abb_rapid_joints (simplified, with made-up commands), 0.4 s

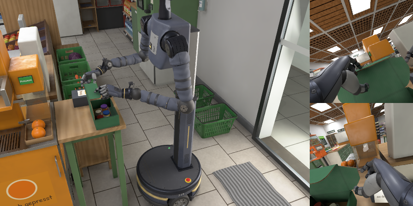R joints -5 30 -11 108 50 -25 36, 527 -175 158, 35 76 -55, 94 -28 21, 31, tips 15 15 124, 15 79 125, 7 43 74, -10 40 66, -21 40 59. L joints -8 18 -40 113 -87 -29 103, 477 33 194, 81 -32 -49, -53 -2 -85, 32, tips 15 -15 124, 15 -80 125, 7 -42 73, -10 -40 66, -21 -39 59. Torso joints 870. Base. Camera 620 1450 1017, -28 -80 -54, -94 33 -1
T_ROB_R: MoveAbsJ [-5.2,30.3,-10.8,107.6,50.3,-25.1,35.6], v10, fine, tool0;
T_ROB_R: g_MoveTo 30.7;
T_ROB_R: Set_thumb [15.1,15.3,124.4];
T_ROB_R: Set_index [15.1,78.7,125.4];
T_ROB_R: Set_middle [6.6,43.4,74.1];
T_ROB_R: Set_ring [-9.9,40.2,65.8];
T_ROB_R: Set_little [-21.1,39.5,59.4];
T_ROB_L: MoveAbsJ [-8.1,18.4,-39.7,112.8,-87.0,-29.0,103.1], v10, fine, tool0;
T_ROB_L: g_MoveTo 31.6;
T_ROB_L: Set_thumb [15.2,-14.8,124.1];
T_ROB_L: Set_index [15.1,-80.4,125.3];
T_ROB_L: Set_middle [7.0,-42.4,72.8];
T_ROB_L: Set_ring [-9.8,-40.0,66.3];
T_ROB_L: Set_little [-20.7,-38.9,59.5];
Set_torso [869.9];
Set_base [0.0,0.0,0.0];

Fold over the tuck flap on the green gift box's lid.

T_ROB_R: MoveAbsJ [-5.2,30.1,-10.8,107.7,50.0,-25.3,35.7], v10, fine, tool0;
T_ROB_R: g_MoveTo 30.5;
T_ROB_R: Set_thumb [15.0,15.7,124.4];
T_ROB_R: Set_index [15.2,79.1,125.4];
T_ROB_R: Set_middle [6.6,43.6,73.4];
T_ROB_R: Set_ring [-10.0,40.2,65.6];
T_ROB_R: Set_little [-20.8,39.6,59.5];
T_ROB_L: MoveAbsJ [-6.6,22.5,-38.7,123.0,-53.0,-34.3,80.4], v150, fine, tool0;
T_ROB_L: g_MoveTo 26.7;
T_ROB_L: Set_thumb [15.2,-14.9,124.1];
T_ROB_L: Set_index [15.3,-70.2,124.7];
T_ROB_L: Set_middle [6.0,-43.5,73.9];
T_ROB_L: Set_ring [-10.0,-40.6,65.9];
T_ROB_L: Set_little [-20.4,-39.0,59.3];
Set_base [-0.1,0.0,0.0];
